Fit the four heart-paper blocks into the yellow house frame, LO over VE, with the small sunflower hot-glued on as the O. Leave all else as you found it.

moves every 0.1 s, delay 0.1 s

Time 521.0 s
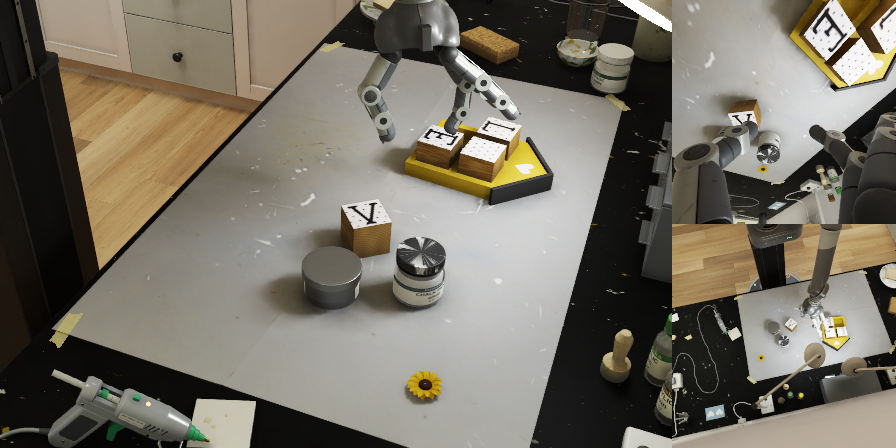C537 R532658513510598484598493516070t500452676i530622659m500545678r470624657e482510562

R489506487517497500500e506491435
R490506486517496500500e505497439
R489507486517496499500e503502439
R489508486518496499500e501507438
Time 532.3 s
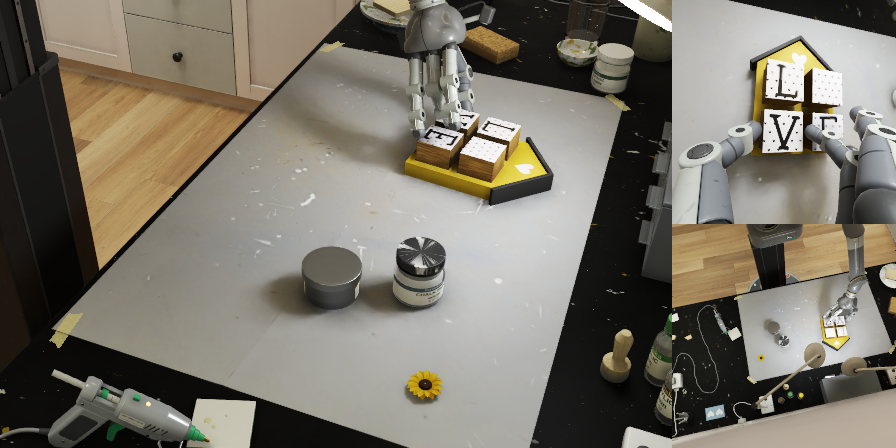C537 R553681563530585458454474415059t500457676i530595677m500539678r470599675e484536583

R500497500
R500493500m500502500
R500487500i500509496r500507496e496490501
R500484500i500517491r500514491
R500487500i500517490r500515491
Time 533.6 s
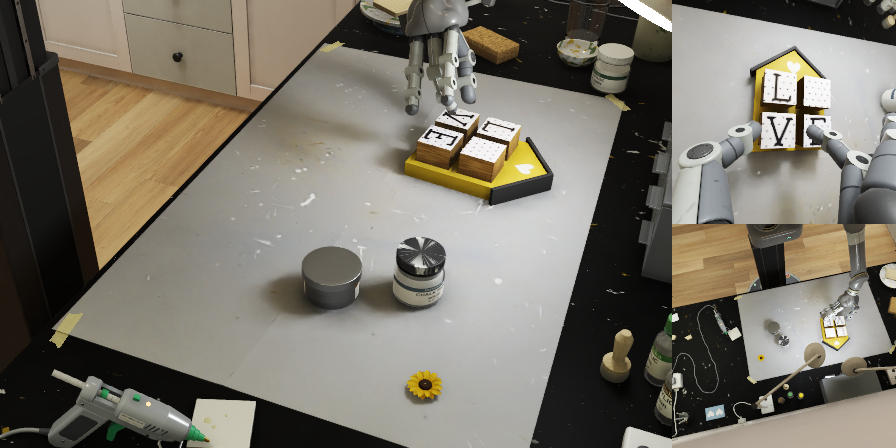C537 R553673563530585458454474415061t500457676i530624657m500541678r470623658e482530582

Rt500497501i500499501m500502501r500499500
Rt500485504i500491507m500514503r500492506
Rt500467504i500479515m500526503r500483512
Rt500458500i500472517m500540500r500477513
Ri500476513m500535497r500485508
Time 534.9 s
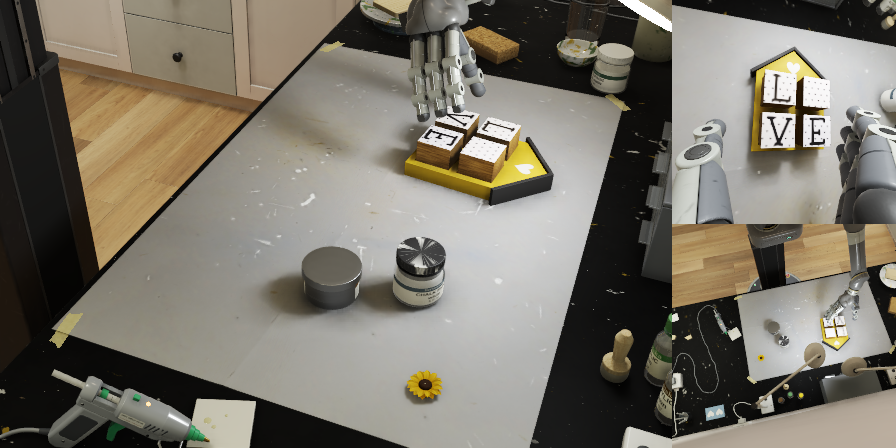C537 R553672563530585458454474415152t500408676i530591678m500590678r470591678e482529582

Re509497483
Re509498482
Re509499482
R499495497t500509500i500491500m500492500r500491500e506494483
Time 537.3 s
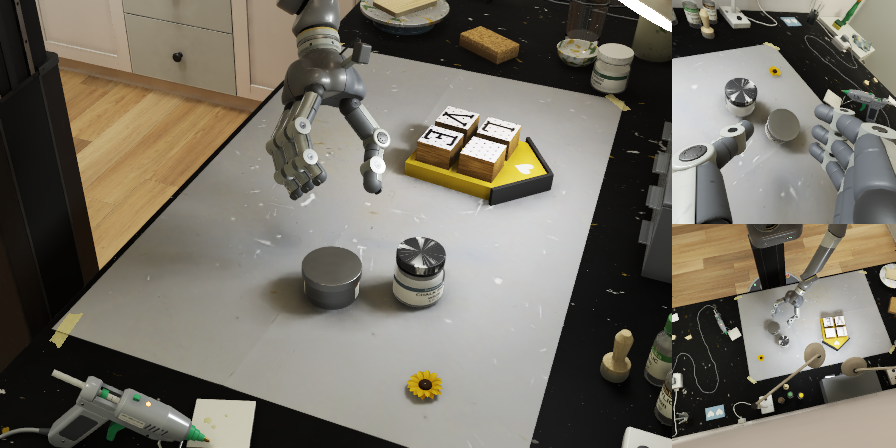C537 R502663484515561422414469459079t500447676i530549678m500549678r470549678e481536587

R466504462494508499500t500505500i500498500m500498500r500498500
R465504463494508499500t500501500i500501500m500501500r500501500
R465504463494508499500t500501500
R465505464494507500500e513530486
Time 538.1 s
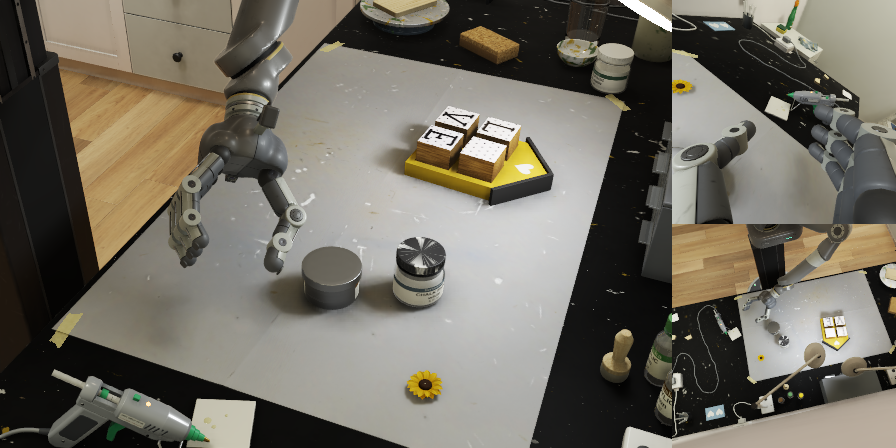C537 R471667450496545411407466487076t500449676i530548678m500548678r470549678e491564579

R464507466494507500500
R464508468495507500500
R464510469496507501500
R467513471496506501500
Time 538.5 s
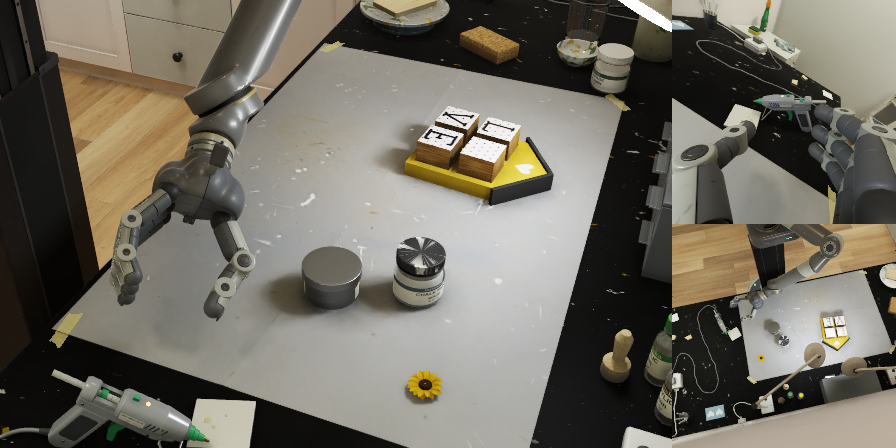C537 R455670435486538408406465500076t500449676i530548678m500548678r470549678e494580568

R473515474496505501500
R480517478497503501500
R488519482
R493519485500501500500
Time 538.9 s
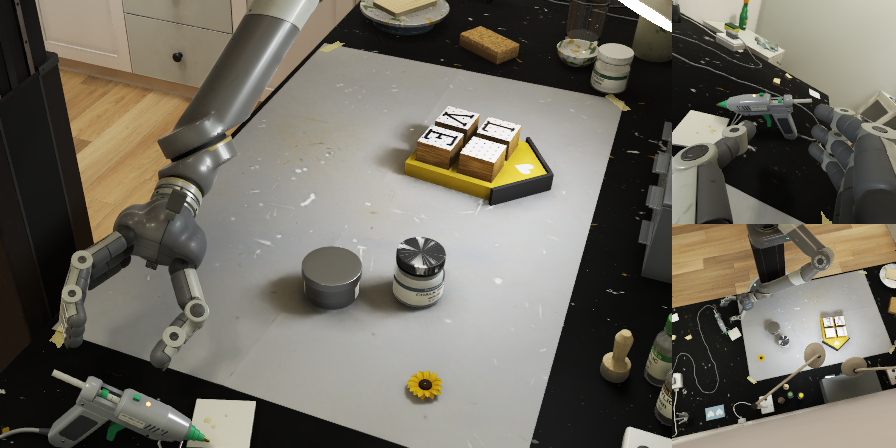C537 R443676423478532408407464509076t500449676i530548678m500549678r470549678e494595557

R496517488e500509480
R498514491e502504480
R499510494e501503488
R499505497
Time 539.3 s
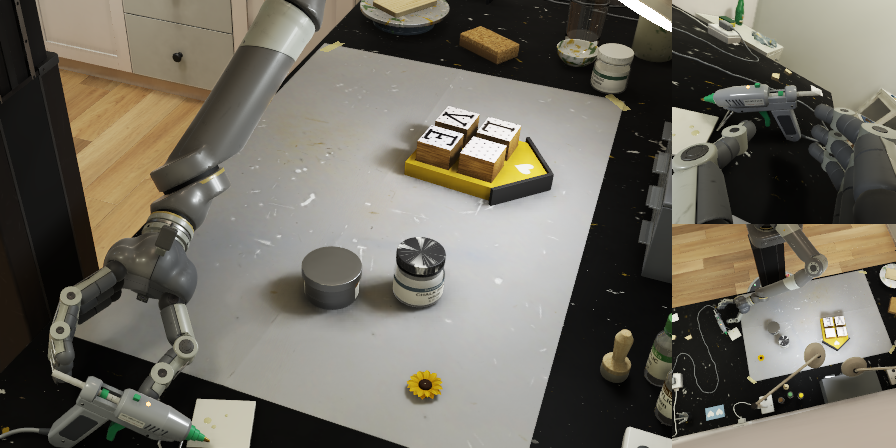C537 R441684417477532408407464510076t500449676i530548678m500549678r470549678e494601548

hold
hold
hold
hold
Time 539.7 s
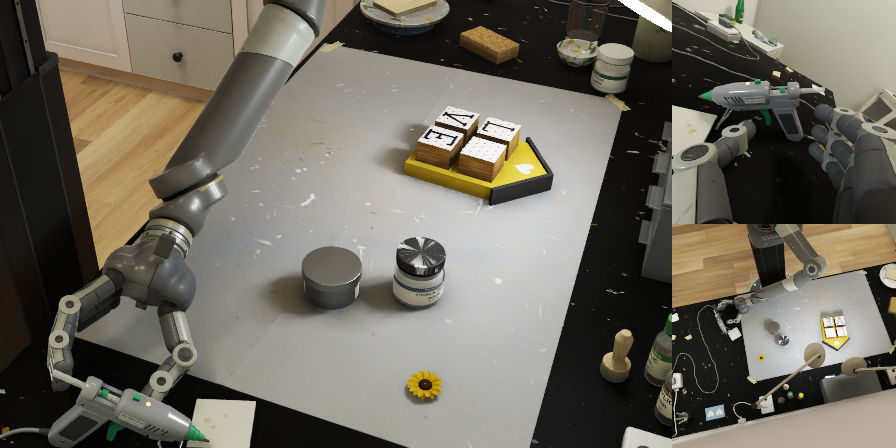C537 R441685416478532408407464510076t500449676i530548678m500549678r470549678e494602547

hold
hold
hold
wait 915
R500501498
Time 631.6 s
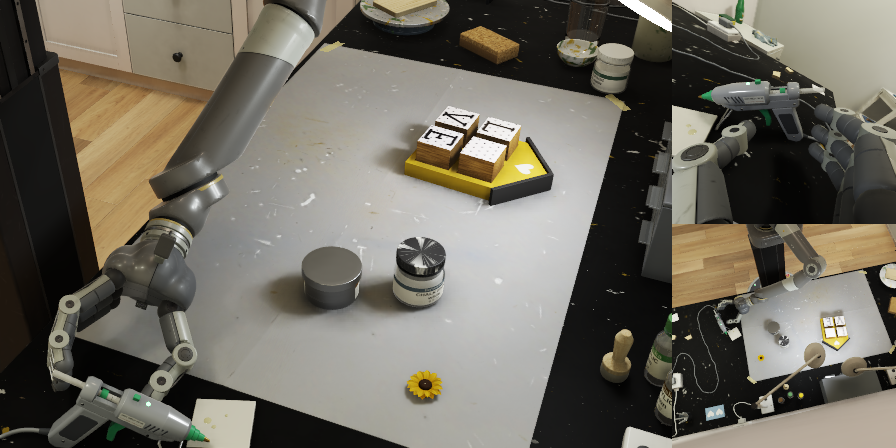C537 R441685416478532408407464510076t500449676i530548678m500549678r470549678e494601547

R500501496
R499502492500501500500e502499488
R498503489e503498482
R497504488e501502483
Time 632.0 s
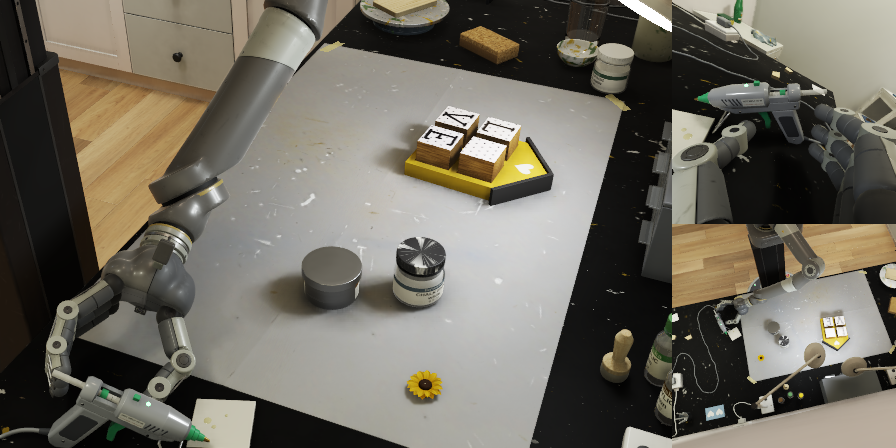C537 R440686414477532408407464511076t500449676i530548678m500549678r470549678e494602545

R496504488
R497504488e500503485
R498504489e501499483
R498502492
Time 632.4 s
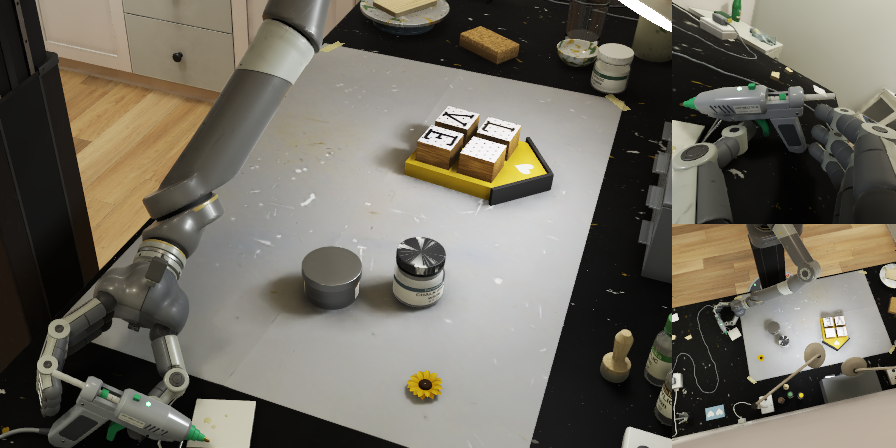C537 R439688408477532408407464511076t500449676i530548678m500549678r470549678e494603537

R499501496
hold
R500500499
Rt500504500i500496500m500496500r500496500
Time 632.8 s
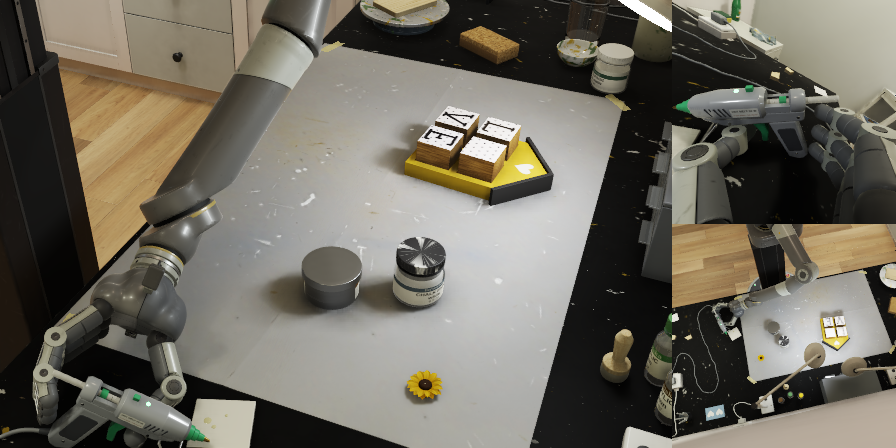C537 R439688406477532408407464511076t500449676i530548678m500549678r470549678e495603534

Rt500505500i500495500m500495500r500495500
Rt500505500i500495500m500495500r500495500
Rt500505500i500495500m500495500r500499500
Rt500500499i500495500m500495500
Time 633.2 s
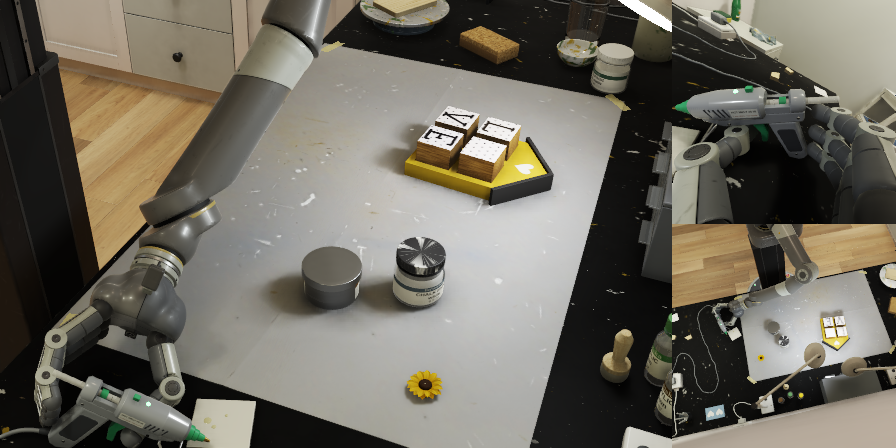C537 R438688406477532408407464511068t500453676i530544678m500544678r470546678e495603534

Rt500499500i500495500m500495500
Rt500499500i500495500m500495500
Ri500495500m500495500
Ri500495500m500495500
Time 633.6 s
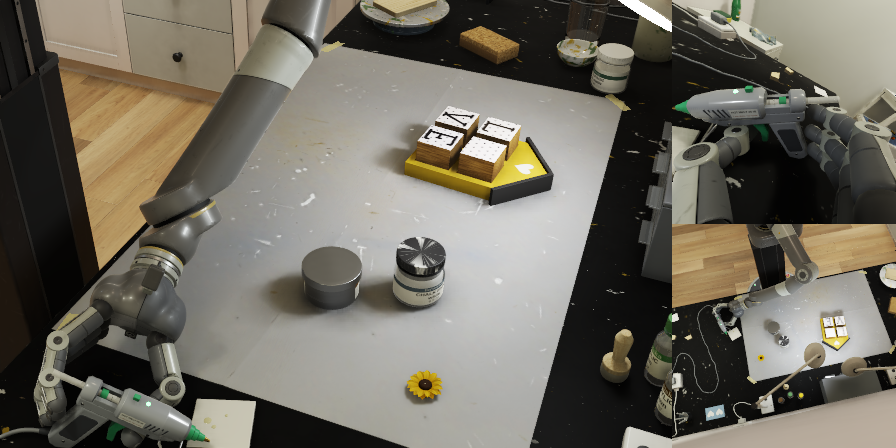C537 R438688406477532408407464511063t500452676i530538678m500538678r470546678e494603534

Ri500495500m500495500
Ri500495500m500495500
Ri500495500m500500499
Ri500495500
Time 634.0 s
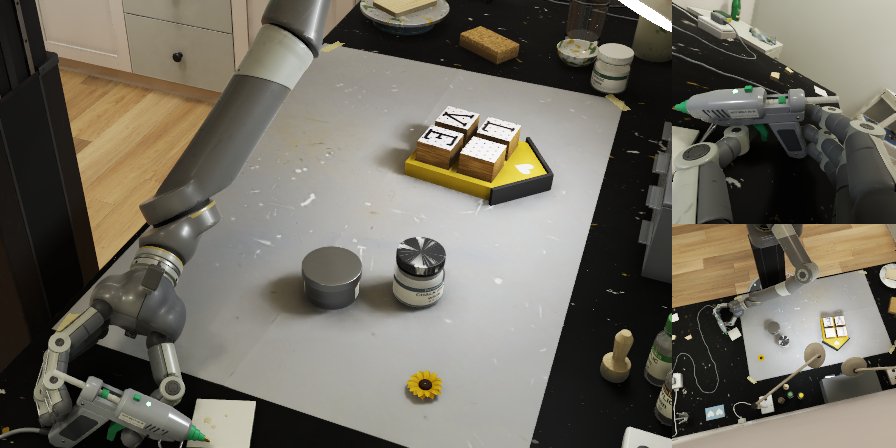C537 R438688406477532408407464511059t500452676i530532678m500534678r470546678e494603534

Ri500495500m500501500
Ri500495500
Ri500495500
Ri500495500
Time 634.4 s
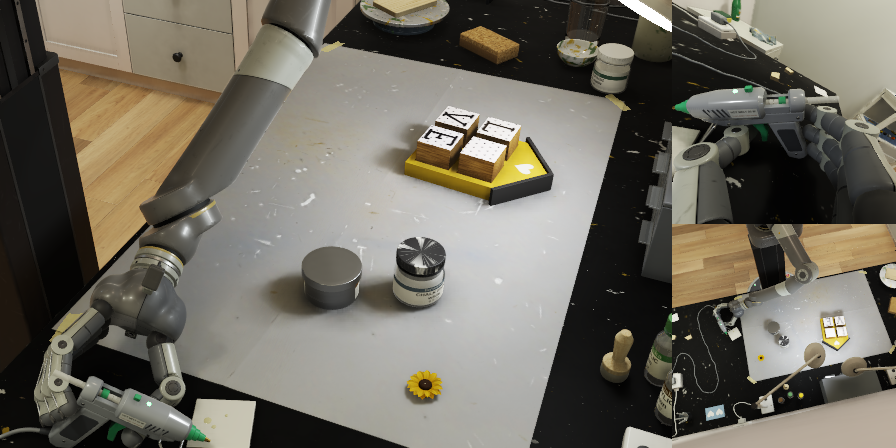C537 R438688406477532408407464511061t500452676i530526678m500536678r470546678e494603534

Rt500503500i500499500m500499500r500499500
Rt500506499i500498499m500497499r500497499
hold
Rt500506500i500497499m500497500r500497500
Rt500506499m500497500r500497500
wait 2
R500496500i500496499r500496500
R500491500
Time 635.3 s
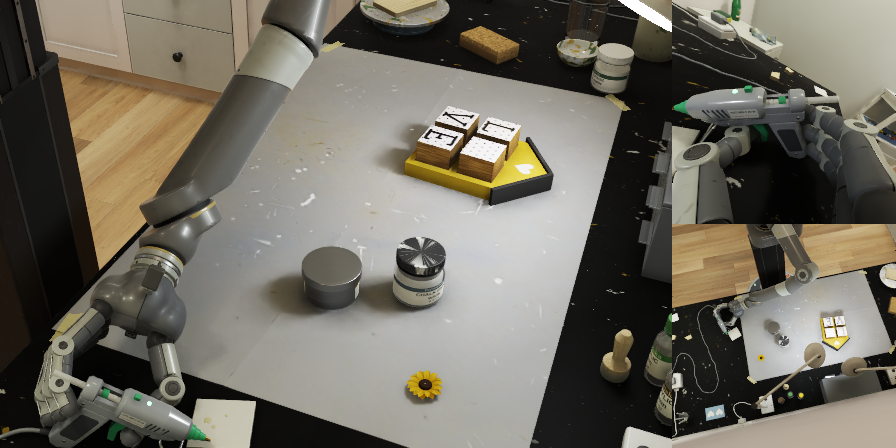C537 R439688406477532408407464511058t500453676i530525678m500534678r470545678e494603534

R501483501
R502476502t500507500
R507472507500499501500
R514472513500498503500
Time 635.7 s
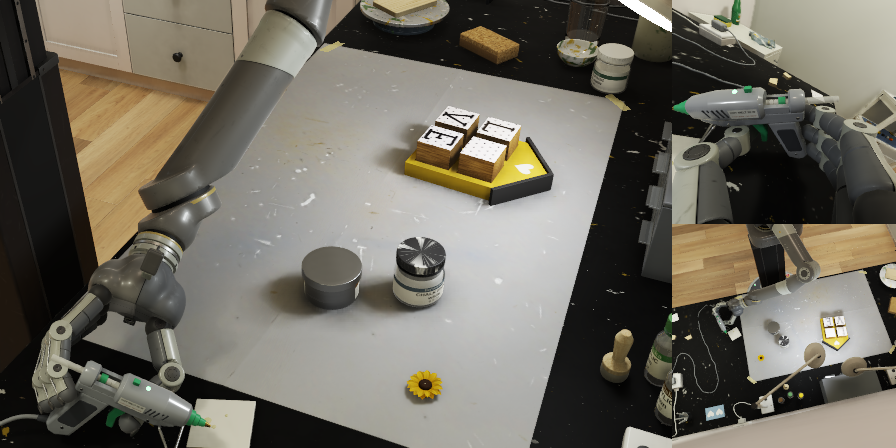C537 R439681407477532408407464511058t500453676i530525678m500534678r470545678e497598535

R523474520500496504500
R530478526500494505500
R534482531500493506500
R536484533500493507500
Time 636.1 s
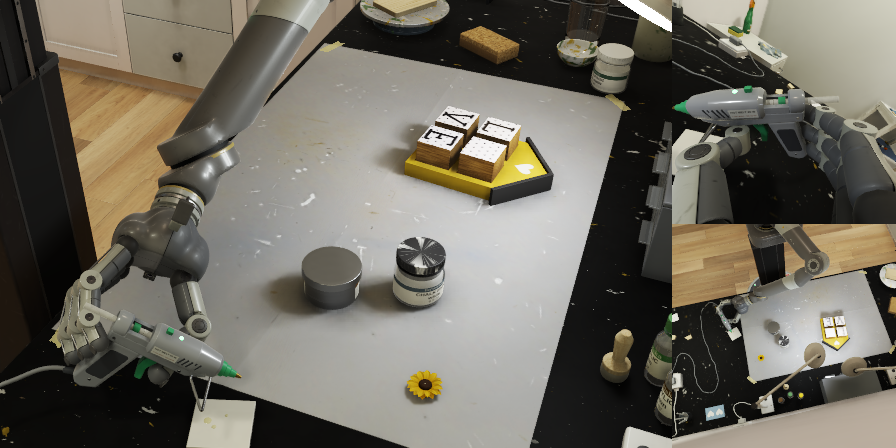C537 R449670415481531407409459505058t500453676i530525678m500534678r470545678e499587548

R536485534499493507500
R536486534499493506500e495471533
R536487535499493507500
R537488535499493507500
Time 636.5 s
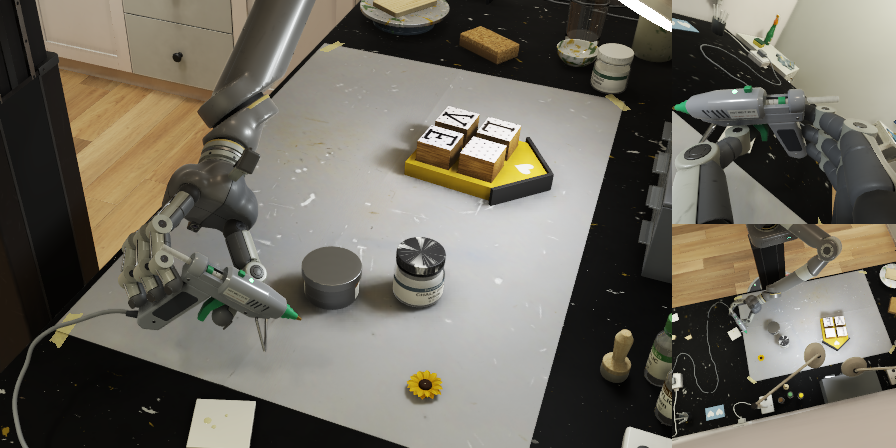C537 R465663431488529405414450495058t500453676i530525678m500534678r470545678e496576565

R537488535499493506500
R536488536499493506500
R535489536498492507500
R535490537498492507500
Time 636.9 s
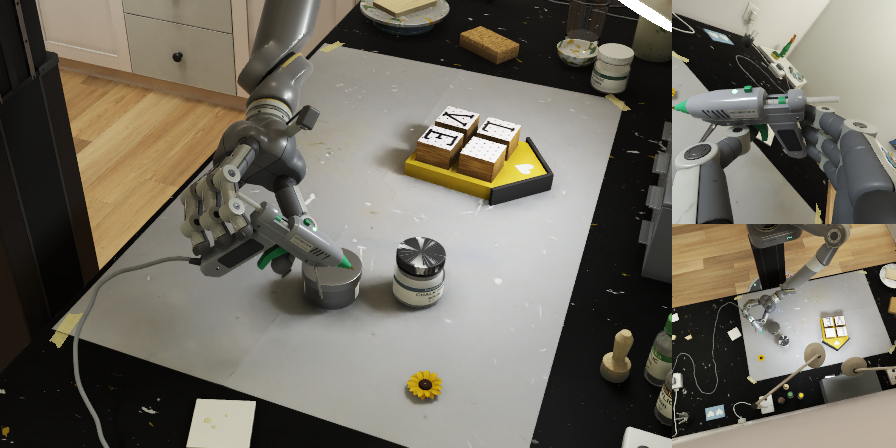C537 R481658447496528404421441486058t500453676i530525678m500534678r470545678e493561575

R535490537498493506500
R535490537498493506500
R534491537498492506500
R533491538498492506500
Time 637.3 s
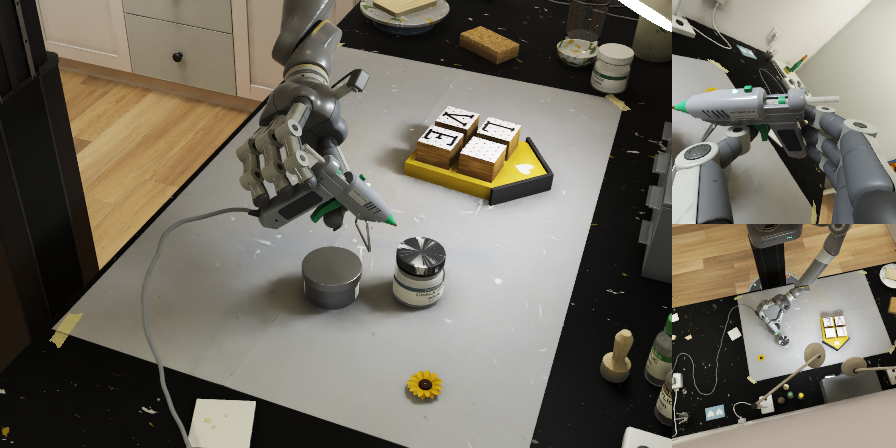C537 R497653465504525403429432479058t500453676i530525678m500534678r470545678e489550581

R533492539498492506500
R533492538497492506500
R532493538497493506500
R532493539497493506500
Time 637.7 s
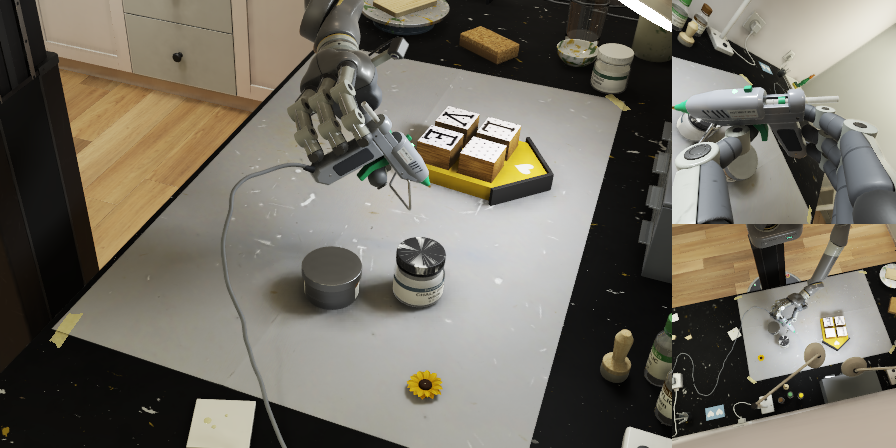C537 R511649482514522404440425474058t500453676i530525678m500534678r470545678e484544586

R532494539497492506500
R531495539496492506500
R531495540496492506500
R531497541497492505500
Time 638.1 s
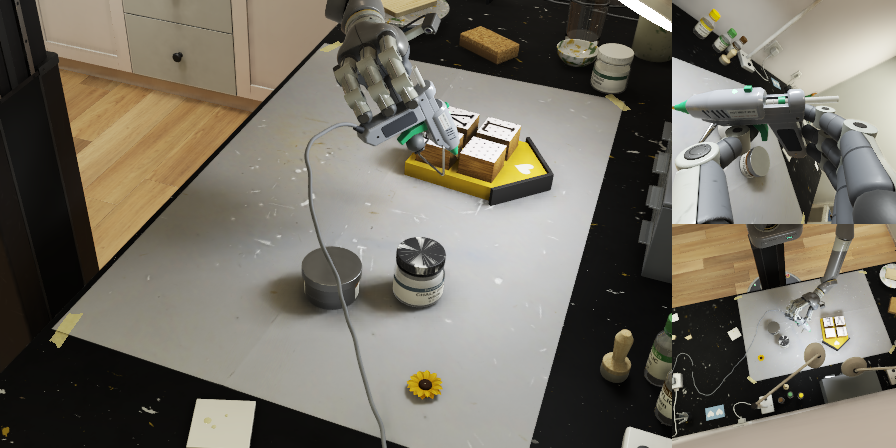C537 R526646500522519404451418472058t500453676i530525678m500534678r470545678e481542590

R530499539497492505500
R527503536496493505500
R521509529497494504500
R514514520498496502500
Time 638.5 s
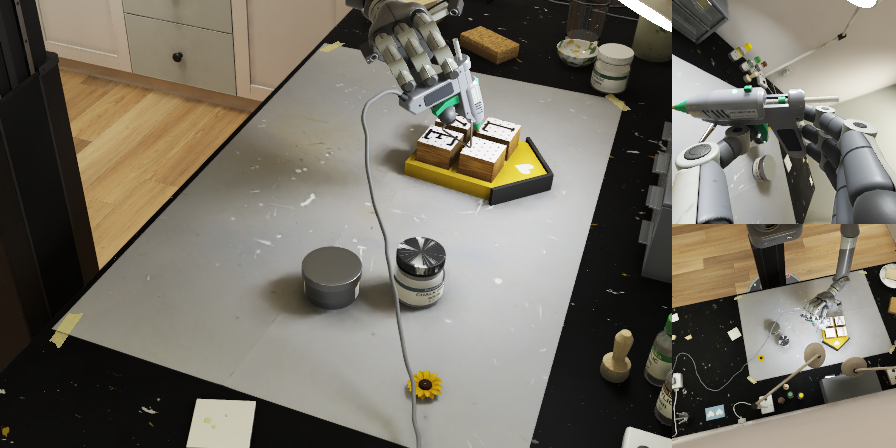C537 R539646518531516406461412472058t500453676i530525678m500534678r470545678e479544593

R507516510499498501500
R503516504
R501510501500499500500
R500505500
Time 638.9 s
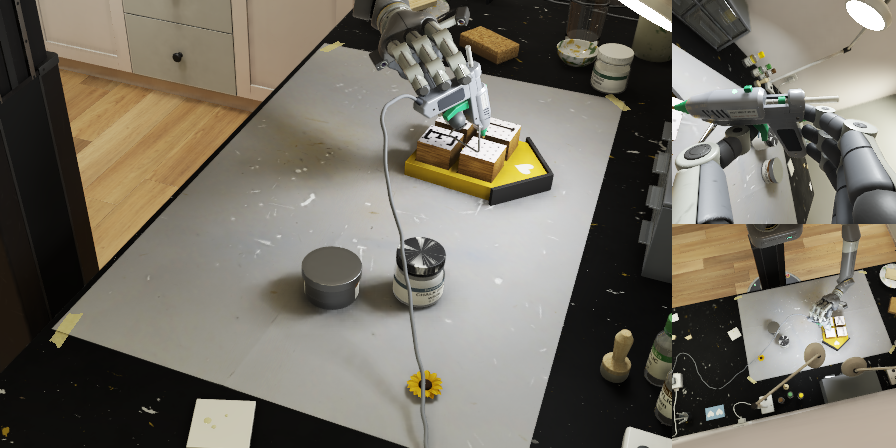C537 R543653524534515407464411472057t500453676i530525678m500534678r470545678e479552594

hold
R500500499
hold
hold
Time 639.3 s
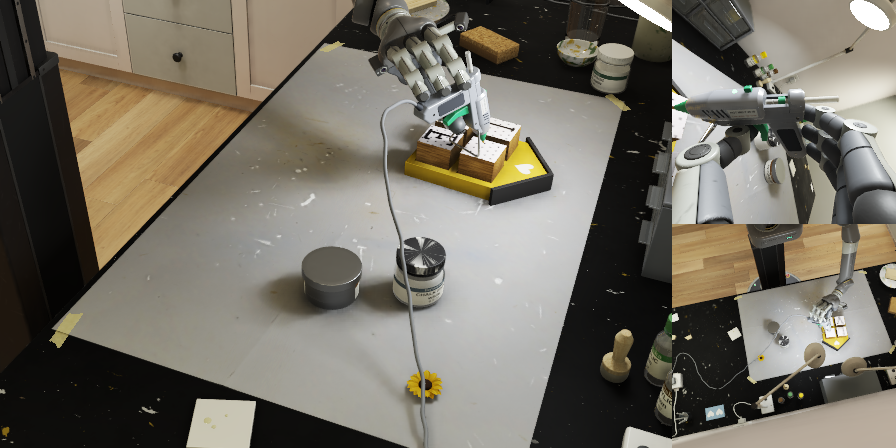C537 R543654524535515407465411472057t500453676i530525678m500534678r470545678e479553594

hold
R500499500500500499500t500509498i500495498m500496499r500495499
Rt500519496i500491497m500491498r500491499
R500499501t500529493i500486496m500486497r500485498
Rt500529492i500486495m500486496r500485497
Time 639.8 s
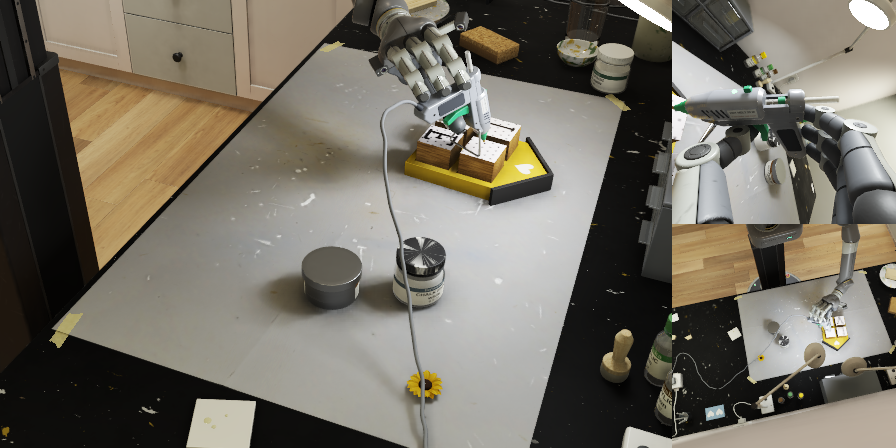C537 R543654524535515407464411472055t500455676i530524678m500533678r470544678e479554594

Rt500529492i500484495m500484496r500483497
Ri500484495m500483496r500483497
hold
Rm500485496
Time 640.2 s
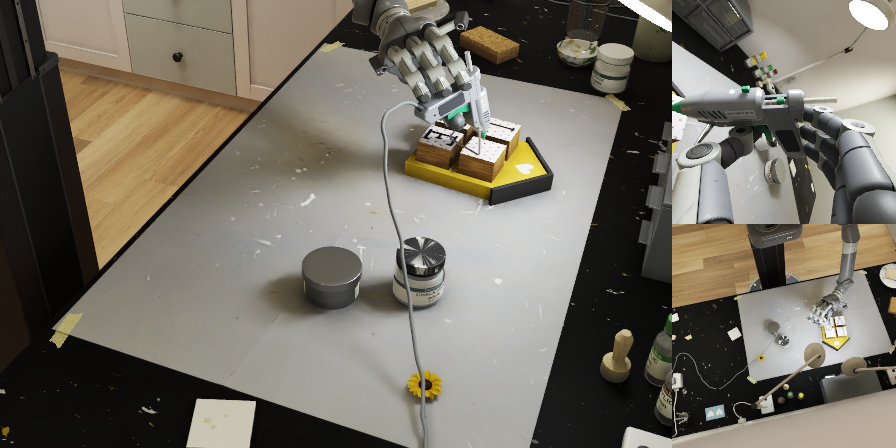C537 R543654524535515407464411472048t500459675i530521677m500530677r470540678e479553594

hold
hold
hold
hold
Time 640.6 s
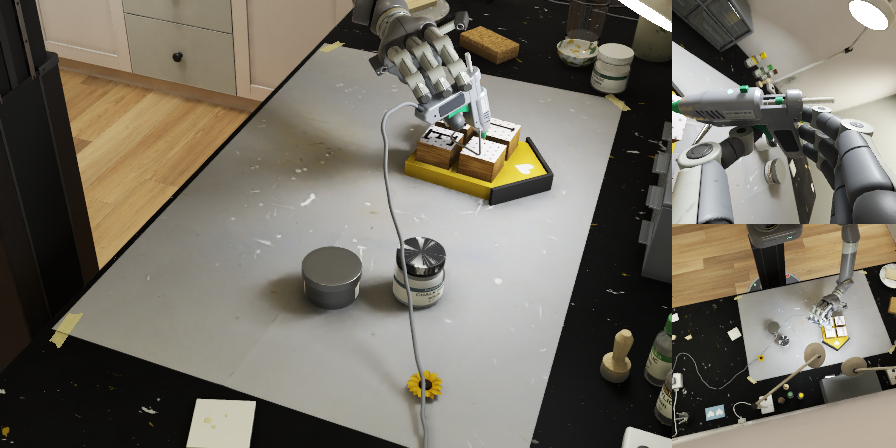C537 R543654524535515407464411472046t500460675i530520677m500529677r470539678e479553594

hold
hold
Rt500527493i500485496m500485496r500485497
hold
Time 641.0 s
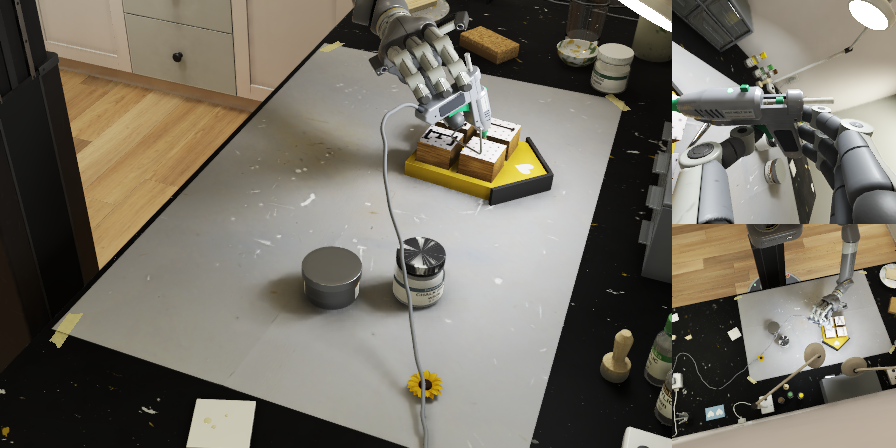C537 R543654524535515407464411472044t500461674i530519677m500528677r470538678e479553594

hold
hold
R499503499498501502500t500521495i500489496m500489497r500489498
R499505499497502503500t500507499i500496499m500496499r500496499
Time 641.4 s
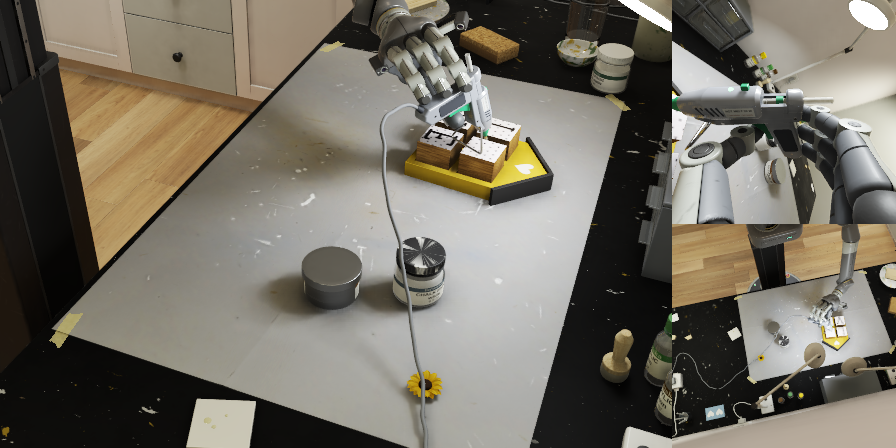C537 R543654524535515407464411472043t500461675i530519678m500528677r470537678e479553594

R499504499498502502500t500499500i500501500m500501500r500501500
Rt500499500i500502500m500502500r500502500
Rt500501499i500502499m500502500r500502500
Rt500505500i500496499m500498500r500497500
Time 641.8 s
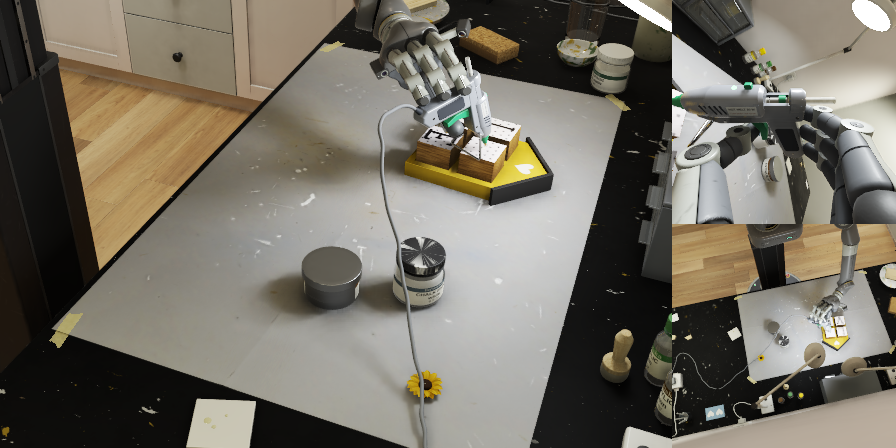C537 R543656524532513406466409476054t500454676i530523679m500531678r470540678e480557594

Rt500518497i500489497m500492498r500491498
R500499500t500529494i500484495m500486497r500485497
Rt500532492i500484494m500485496r500484497
Rt500530492i500484494m500485496r500484497
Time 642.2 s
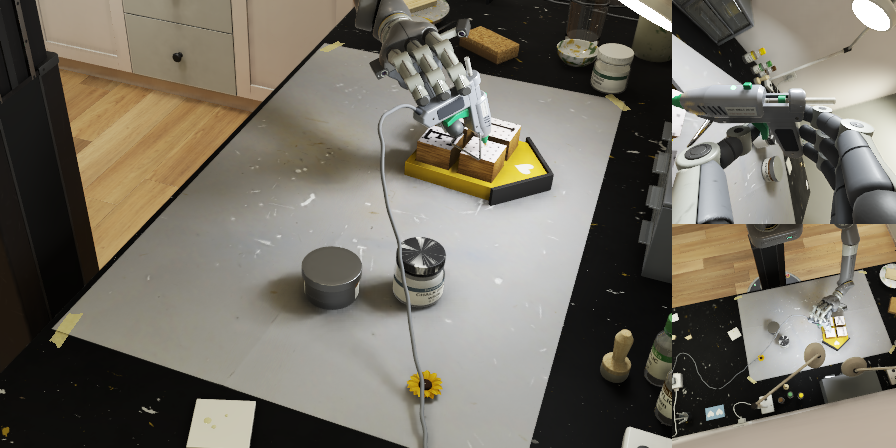C537 R543656524532513406466409476050t500457675i530521678m500530677r470538677e480556594

Ri500483495m500485496r500484497
Rt500528492i500483495m500485496r500484497
hold
hold
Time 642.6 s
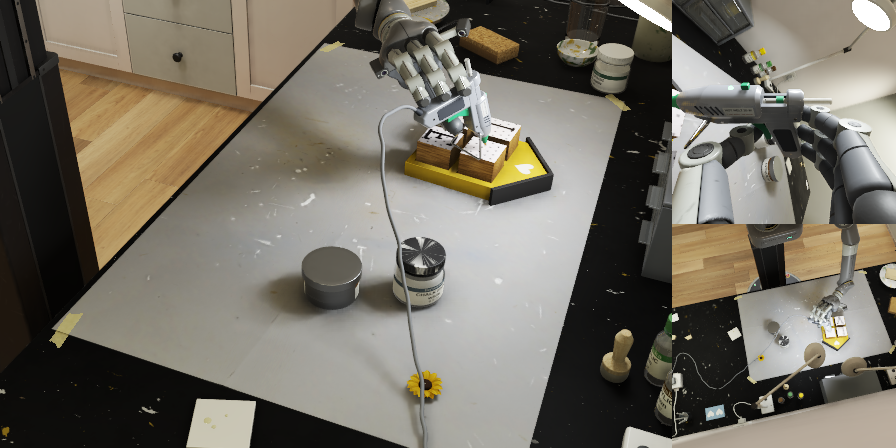C537 R543656524532513406466409476044t500460675i530518678m500527677r470536677e480556594

Rt500528492i500485495m500486497r500485497
hold
hold
R500496500t500523494i500488496m500489497r500488498
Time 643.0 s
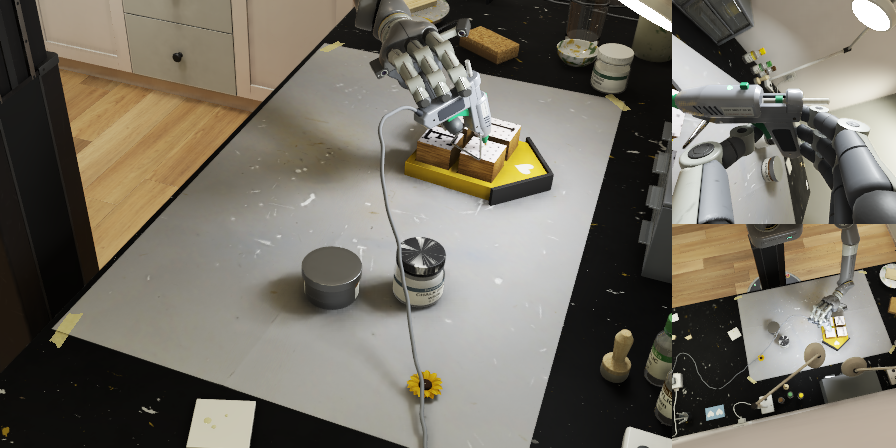C537 R543656524532513406466409476042t500460675i530517678m500526677r470535678e480556594

R500491500t500518496i500490497m500492498r500491498
R498483498t500515497i500492497m500494498r500493498
R494476495500501499500t500512498i500493498m500494499r500494499
R488473488501503498500t500511498i500494498m500495499r500495499
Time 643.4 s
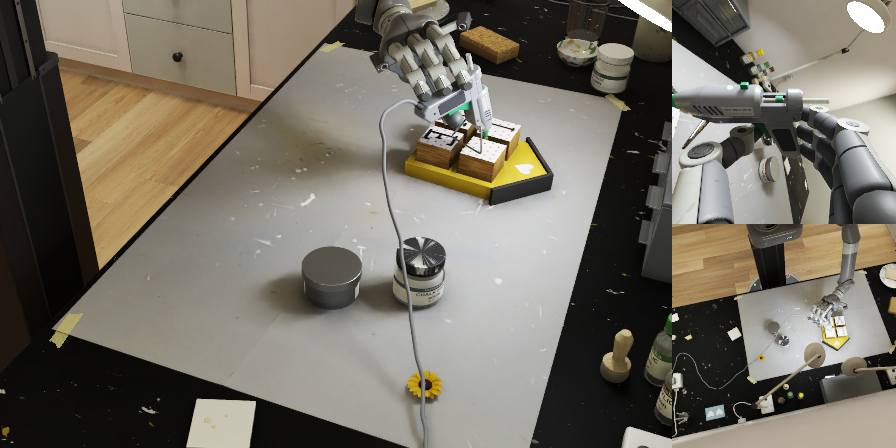C537 R542652524532513406466409475043t500460675i530518678m500526678r470535678e480552594

R482474481502504497500t500510498m500496499r500495499
R475479475503505496500t500510498i500494498r500496499
R469484470503507495500t500510499i500495498m500496499
R466489466502508495500t500510499r500496499
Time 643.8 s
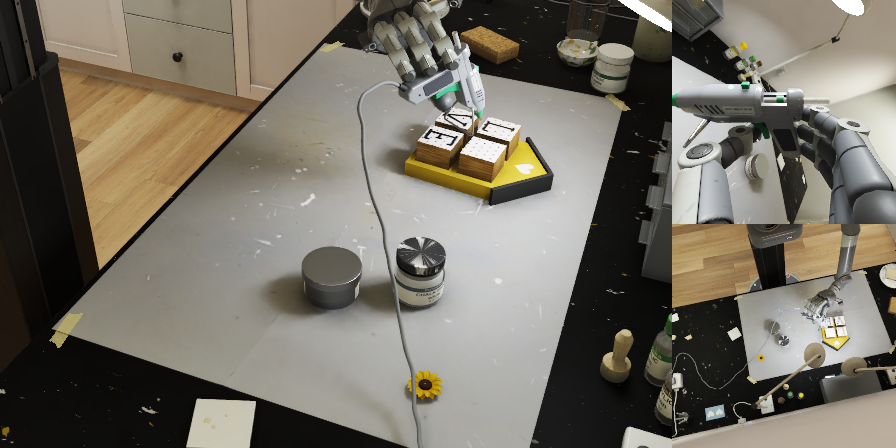C537 R535641516528515405461412474047t500458676i530519679m500527678r470536678e478540593

R465494465503508494500m500496499r500496499
R465497465503508494500r500497499
R465498465502507494500t500511498m500496499
R465500464502507494500e506497491
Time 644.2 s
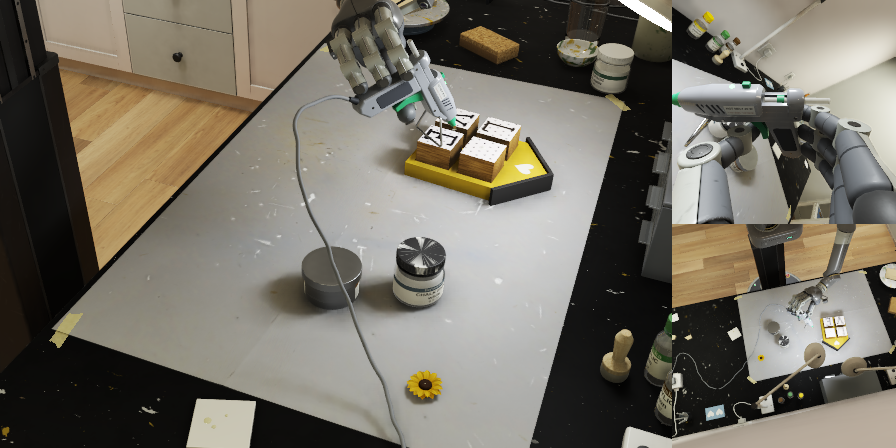C537 R519638500518518403451417475049t500456676i530519679m500528678r470536678e478534590

R465502464503508494500t500510498
R465503464503508494500
R465504464502508494500
R465506464502507494500i500494498m500496499
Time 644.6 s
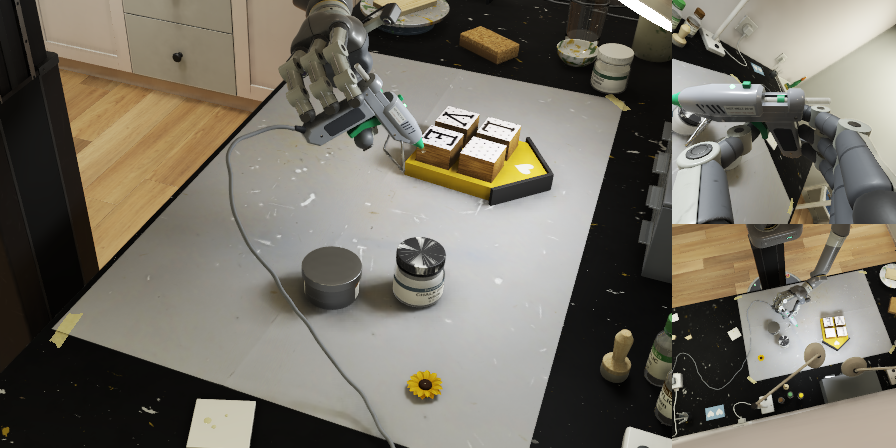C537 R504639484510520403440423478049t500456676i530520679m500528678r470537678e481534586

R466507463503507494500
R466508463502507494500
R466508463502508494500
R467509464502507494500
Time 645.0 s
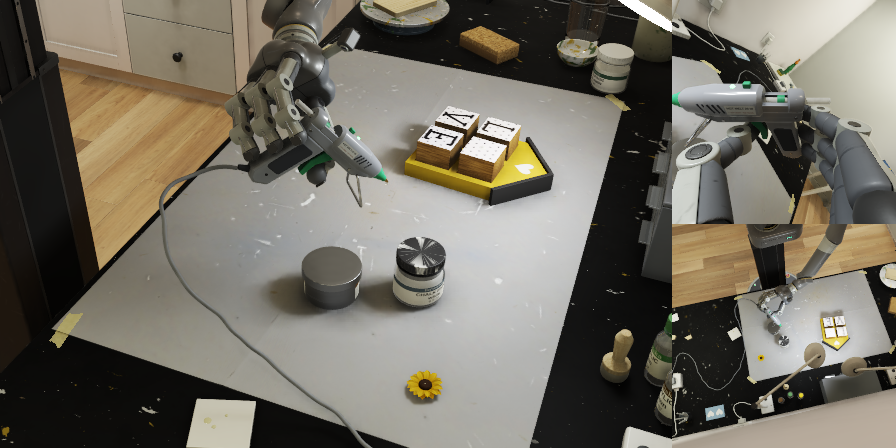C537 R488642467501523403431429483050t500455676i530520679m500528678r470537678e485540583

R467511464502507494500
R467512464501507494500
R468513464501507494500e513531482
R468514464501507493500e513531478
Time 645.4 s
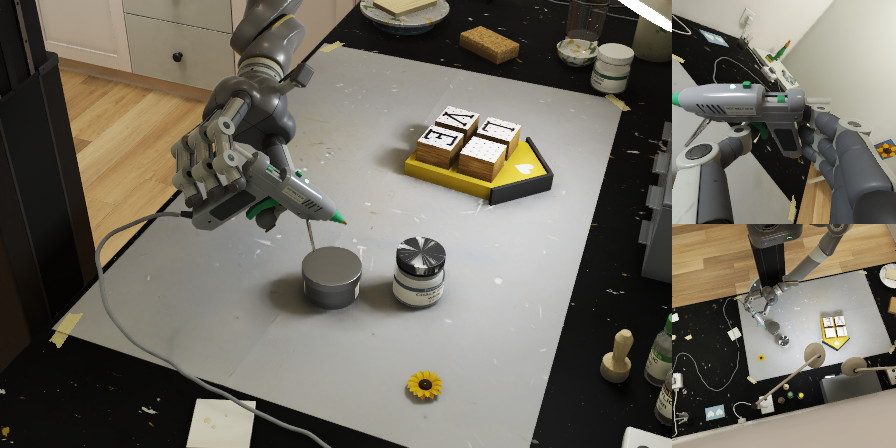C537 R473647450492525404423437489050t500455676i530520679m500528678r470537678e491552577

R468515464501507493500
R469516465501506494500
R470518465501506494500
R471520465501507494500
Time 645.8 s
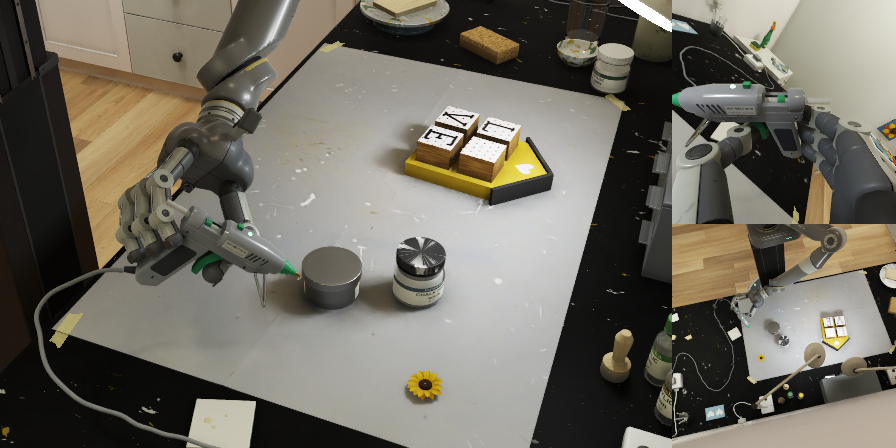C537 R459654433485528405417445497050t500455676i530520679m500528678r470537678e496568566

R472521466501506494500e508525458
R472523467500506494500
R473526468500506494500
R477530472500505495500
